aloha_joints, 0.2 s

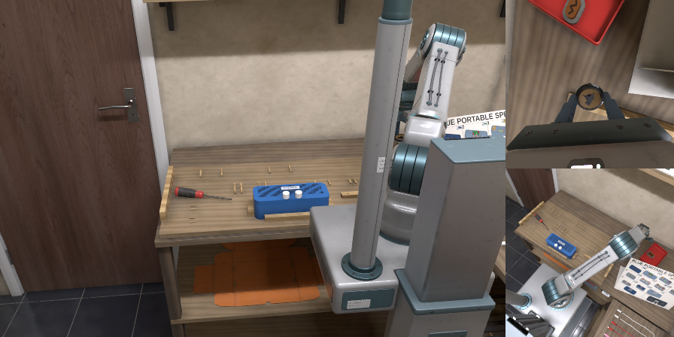R joints 31 50 17 81 -22 46 -119, 643 -225 134, 8 -7 -99, -92 -39 -4, 49. Torso joints 580. Base. Camera -759 424 820, 87 -5 -49, -7 -100 -2
[0.542, 0.874, 0.304, 1.417, -0.380, 0.811, -2.072, 0.45, 0.580, 0.000, 0.000, 0.000]

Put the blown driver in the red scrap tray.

[0.610, 0.942, 0.334, 1.286, -0.404, 0.850, -2.232, 0.35, 0.580, 0.000, 0.000, 0.000]
